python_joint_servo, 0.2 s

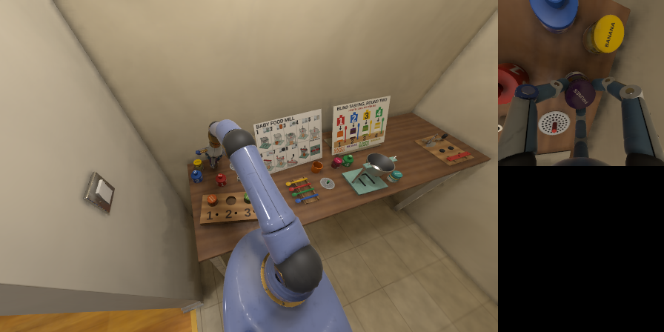R joints -14 61 -5 62 19 46 12, 692 177 67, 16 20 -96, 97 -22 12, 39, tips 0 -29 145, 23 14 145, -24 13 146. Torso joints 564. Base. Head -14 50. Camera 16 133 784, 62 -16 -77, -24 -97 0
arm.servo_j([-0.250, 1.067, -0.081, 1.083, 0.329, 0.809, 0.218])
arm.gripper.move(0.039)
arm.move_thumb(0.000, -0.029, 0.145)
arm.move_index(0.023, 0.014, 0.145)
arm.move_middle(-0.024, 0.013, 0.146)
torso.move(0.564)
base.move(0.000, 0.000, 0.000)
head.move(-0.246, 0.873)

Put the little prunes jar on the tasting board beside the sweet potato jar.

arm.servo_j([-0.248, 0.958, -0.074, 1.209, 0.324, 0.796, 0.193])
arm.gripper.move(0.024)
arm.move_thumb(0.000, -0.023, 0.143)
arm.move_index(0.016, 0.009, 0.142)
arm.move_middle(-0.015, 0.009, 0.142)
